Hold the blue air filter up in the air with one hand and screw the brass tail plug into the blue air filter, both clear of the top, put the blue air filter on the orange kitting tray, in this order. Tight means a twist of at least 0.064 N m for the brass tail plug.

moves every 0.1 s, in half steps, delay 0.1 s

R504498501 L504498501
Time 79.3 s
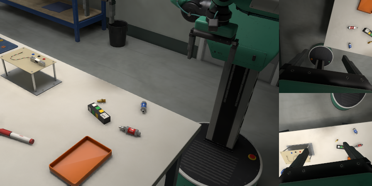C535 R466603520501600500585499448110e492551611 L557603442500600501415500553110e649562430

R502498502
R499498506
R495502515500498500500
R491506524500496498500e499510515 L502498502
R486510532500496498500e498514519
R484514538500494498500e497520525
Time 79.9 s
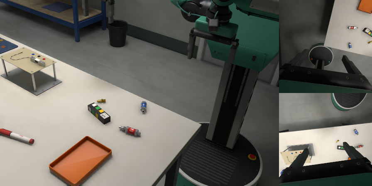C535 R464604523501600500586499449110e492553614 L557603442501600501415500553110e649562430

R482520547499492496500e497526531
R480524551499490494500e497532533
R483532553498488492500e496540536
R485542552498486492500e494548536
R487550552498482490500e493554534
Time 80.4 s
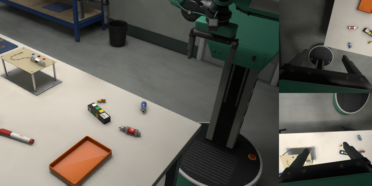C535 R458611536506600498590493456110e491562624 L557603442501600501415500553110e649562430

R492558549497478488500e493560532
R499564543497476488500e490568529
R505570534495472487500e488572521
R513578522495466485500e486578513
R519580510493462487500e484582503
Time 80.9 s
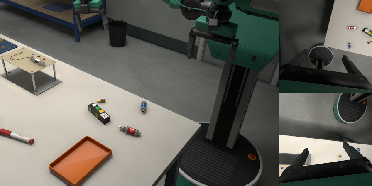C535 R456628549518598497596481478110e489581633 L557603442500600501415500553110e649561430

R526580496491458488500e483588496
R529576481489456488500e478588482
R526570468488454490500
R521562455485454495500e477580462
R517552445484454499500e478568458
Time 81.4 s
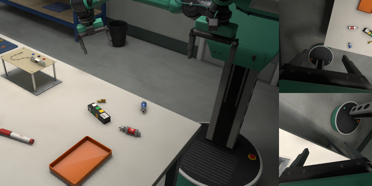C535 R461648547530595498594470515110e484602631 L557603442500600501415500553110e649562430

R513542440482454504500e479554451
R516536433483452506500e477546444
R518530431485452507500e479536439
R519522426485450507500e480528437
R521518426486450509500e481522432
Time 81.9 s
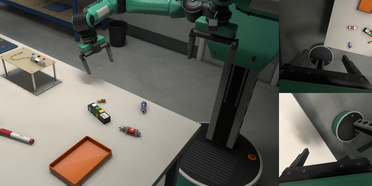C535 R465663528530595497575478563110e479616618 L557603442501600501415500553110e649562430

R521510428486452511500e484516434
R521504428488452513500e484502434
R520500430491454514500e486498434
R517494435491456514500e488494435
R516492441493458514500e490486443
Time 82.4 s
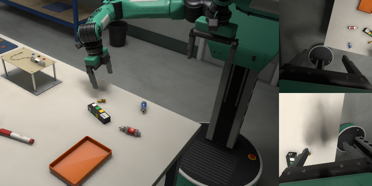C535 R470666508521598499539493592110e474619600 L557603442501600500415500553110e649561430

R515488448495462515500e492484442
R512486452497466515500e494486446
R511486459497468513500e496482452
R509486465497472513500e497482460
R508486470498476511500e498484464
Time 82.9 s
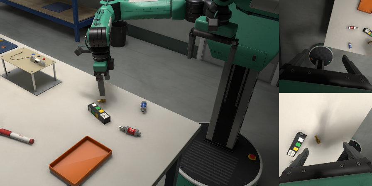C535 R473664494510600500506499600110e472614586 L557603442500600500415500553110e649561430

R507488476500480508500e498482472
R506490482500486508500e499488478
R503490487499490506500e500492482
R503494493
hold
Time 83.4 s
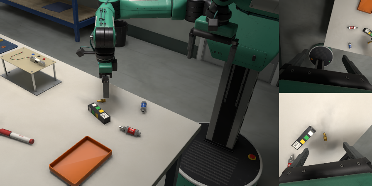C535 R474662487501600500487500599110e471610580 L557603442501600501415500553110e649561430

hold
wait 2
R504496501
R507494503
hold
hold
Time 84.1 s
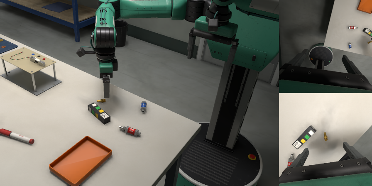C535 R475661487500600500486500599110e471610580 L557603442501600501415500553110e649561430

hold
R502504500500498500460 L498506498502500508460
R502510502500498500460 L491516496503500516460
R504518501500500502460 L484532491504500528460
R505524503500500502464 L475544489507500540460
R505530503 L468554484509500549474
